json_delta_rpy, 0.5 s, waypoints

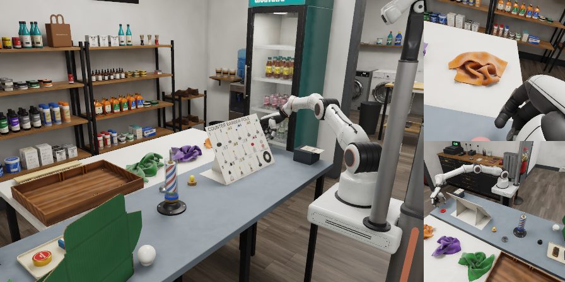R 778 -402 78, 7 37 -93, 98 -21 -1, 37, tips 22 26 165, 22 107 166, 9 62 106, -14 57 94, -30 55 84. Base. Camera -285 1297 714, 62 -72 -32, -75 -66 1

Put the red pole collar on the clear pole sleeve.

{"arm": {"position": {"x": 6.9, "y": -2.0, "z": -21.5}, "rotation": {"roll": -0.2, "pitch": -0.6, "yaw": -0.5}, "thumb": {"thumb_x": 0.0, "thumb_y": -0.2, "thumb_z": 0.0}, "middle": {"middle_x": 0.0, "middle_y": 0.0, "middle_z": 0.1}, "ring": {"ring_x": -0.1, "ring_y": 0.0, "ring_z": 0.2}, "little": {"little_x": -0.5, "little_y": -0.3, "little_z": 0.8}}, "base": {"forward": -0.1, "left": 0.0, "turn_left": 0.0}}
